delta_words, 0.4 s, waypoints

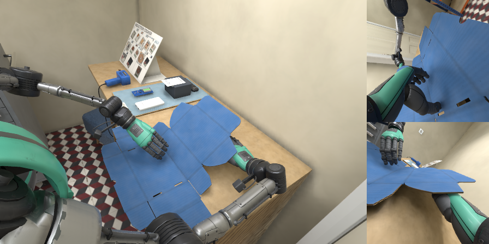R 193 551 476, -19 89 41, -39 -45 80, 29, tips 56 104 74, 26 141 100, 4 153 102, -17 145 97, -40 122 85. L -72 543 522, 47 82 32, -62 5 79, 70, tips 23 -6 124, 23 -94 125, 4 -89 125, -12 -90 122, -28 -92 108. Base. Camera 1366, 5 61 79, 100 -7 0

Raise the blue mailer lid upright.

R right 0 open 1t501500500i501502498m500500500r500499501l500500500 L left 30 up 20 away 50 tipnear 9 ccw 14 tipleft 5 close 1t493502500i498504500m500500500r500500500l500500500 B500501501
